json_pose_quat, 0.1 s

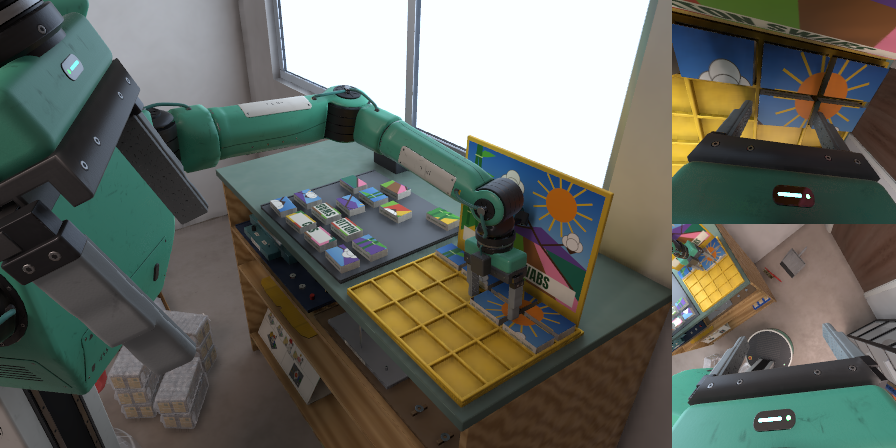R 409 -298 520, 34 19 -92, 30 -95 -8, 110. L 692 284 35, 7 -9 -99, 63 -76 11, 90. Base. Camera 537 -505 673, -15 84 -51, 99 15 -5
{"right": {"position": [0.409, -0.298, 0.520], "rotation": [0.071, -0.969, -0.143, -0.188], "gripper": 0.110}, "left": {"position": [0.692, 0.284, 0.035], "rotation": [0.052, 0.939, 0.339, 0.018], "gripper": 0.090}, "base": [0.000, 0.000, 0.000]}

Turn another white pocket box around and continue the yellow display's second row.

{"right": {"position": [0.408, -0.298, 0.520]}, "left": {"position": [0.691, 0.285, 0.036], "rotation": [0.052, 0.939, 0.339, 0.019]}}
